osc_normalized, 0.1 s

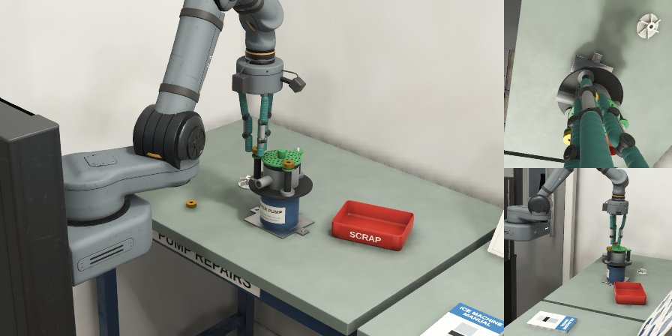R 557 58 182, 0 0 -100, 46 89 0, 23. Base. Camera -686 -1116 912, 66 63 -42, 70 -72 2

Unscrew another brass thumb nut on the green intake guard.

[0.000, 0.000, 0.000, 0.000, 0.000, -0.032, 0.46, 0.000, 0.000, 0.000]
